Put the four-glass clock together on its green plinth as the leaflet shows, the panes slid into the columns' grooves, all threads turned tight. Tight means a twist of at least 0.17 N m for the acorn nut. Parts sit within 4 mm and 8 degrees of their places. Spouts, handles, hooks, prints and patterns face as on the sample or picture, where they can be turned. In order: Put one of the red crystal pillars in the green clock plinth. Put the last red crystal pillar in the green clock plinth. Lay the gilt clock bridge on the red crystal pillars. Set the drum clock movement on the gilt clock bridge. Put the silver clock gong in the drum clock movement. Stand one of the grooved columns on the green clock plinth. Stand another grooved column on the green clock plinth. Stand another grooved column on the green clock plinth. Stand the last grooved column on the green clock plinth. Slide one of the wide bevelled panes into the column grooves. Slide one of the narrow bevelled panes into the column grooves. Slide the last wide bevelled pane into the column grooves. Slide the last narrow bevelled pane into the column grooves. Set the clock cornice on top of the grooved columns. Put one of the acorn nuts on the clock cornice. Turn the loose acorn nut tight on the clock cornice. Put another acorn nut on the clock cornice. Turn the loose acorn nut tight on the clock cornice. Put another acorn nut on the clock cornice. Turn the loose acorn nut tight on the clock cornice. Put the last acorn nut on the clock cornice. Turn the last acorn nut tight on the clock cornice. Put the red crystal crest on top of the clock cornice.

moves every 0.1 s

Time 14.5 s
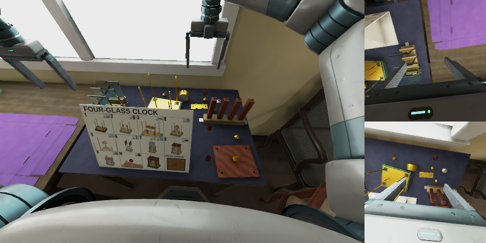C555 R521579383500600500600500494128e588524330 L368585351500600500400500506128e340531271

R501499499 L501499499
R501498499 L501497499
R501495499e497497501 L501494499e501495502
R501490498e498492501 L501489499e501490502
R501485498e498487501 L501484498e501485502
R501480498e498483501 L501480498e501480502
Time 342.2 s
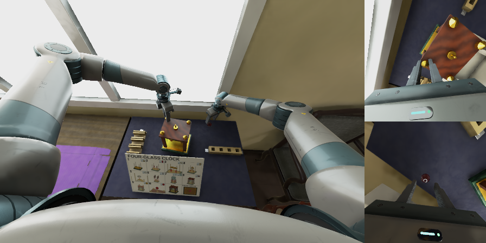C555 R553696390493599512413500451060e601592319 L474658366500600500549500413024e404551338

hold
L501499499500476500513e503499501
L501499499500453500500
L500499499500438500500
L499500499500434500500e500505500
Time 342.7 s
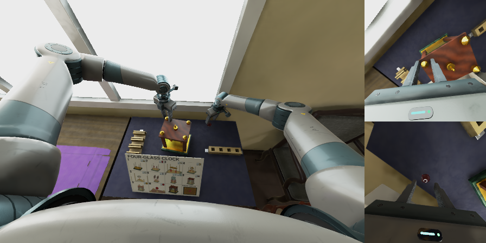C555 R552697390493599512413500451060e601592319 L474659366500600500587500451037e403551338

L499499499500433500500
L500499499500433500500e503502501
L500499498500433500500
L500499498500434500500
L500499498500434500500e503504501
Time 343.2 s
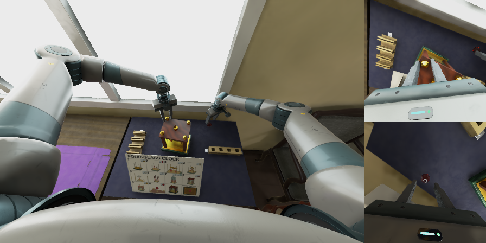C555 R553697390493599512413500451060e601592319 L474659366501600500587499550037e403553337

L500499499499433500500
L500499499499433500500
L500500499500433501500e503503501
L500499499500434501500
L500498499500434501500
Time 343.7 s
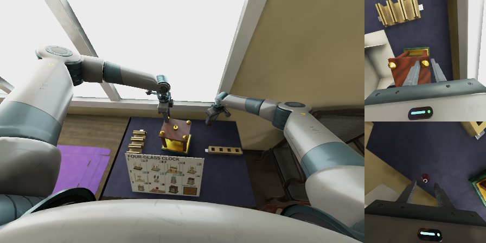C555 R553697390493599512413500451060e601592319 L474659366500600500502500600037e403553337

L500499498500433500500e501503500
L499499498500433500500
L499499499500433500500
L499499499500433500500e500505500
L500500499500433500500
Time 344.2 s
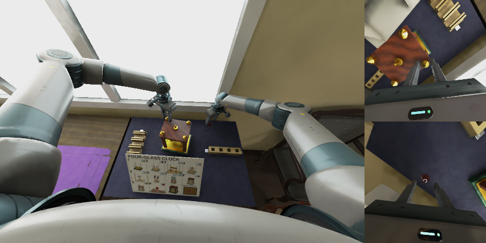C555 R553697390493599512413500451060e601592319 L474659366500600500415500552037e402555337

L501499499500434500500
L501499499500434500500e501505500
L500499499500434500500
L499499498500433500500e501505500
L499499498500433500500
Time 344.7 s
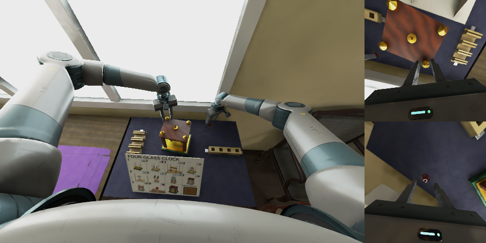C555 R553697390493599512413500451060e601592319 L474659366500600500411500454037e402557337

L500499499500433500500e501505500
L500499499500433500500
L500499499500433500500e501505500
L500499499500437500500
L500499499500457500500
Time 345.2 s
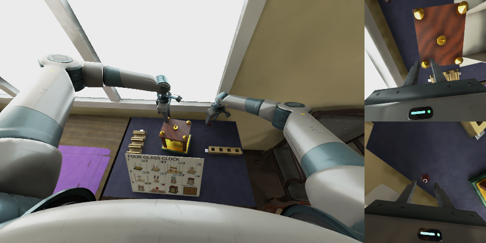C555 R553697390493599512413500451060e601592319 L474659366500600500491500400037e401559336

L500499499500478500500
hold
hold
hold
L500499498500524500463e502496501
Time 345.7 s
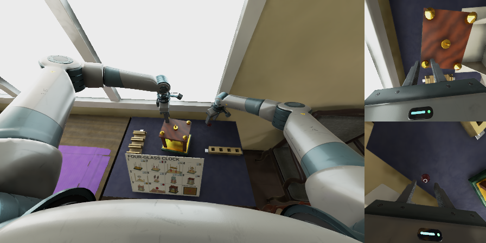C555 R553697390493599512413500451060e601592319 L474659366500600500501500400032e401559336

L500499498500547500500
L500499499500562500500
L500499499500565499500e502496501
L500499500500566499500
L500499500500567499500
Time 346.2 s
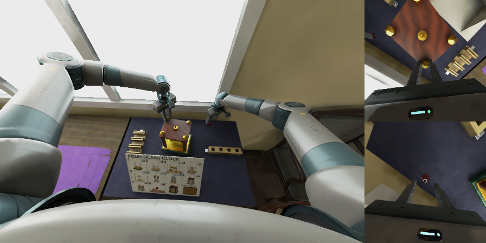C555 R553697390493599512413500451060e601592319 L474659366500600499420500441024e402557337

L500499500501567500500e505497502
L500499500501567499500
L501499501501567499500
L501499501500567499500e503499501
L501499501500567499500
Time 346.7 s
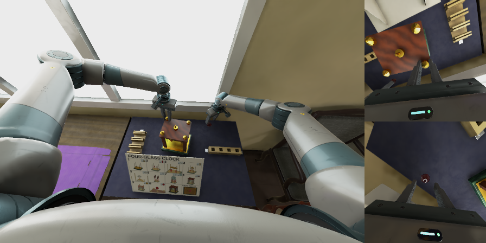C555 R553697391493599512413500450060e601592319 L474660366500600499408500539024e402556337

L502499501500567499500e505497502
L502499500500567499500
L502499500500567499500e502496501
L502499500500567498500
L503499500500564498500
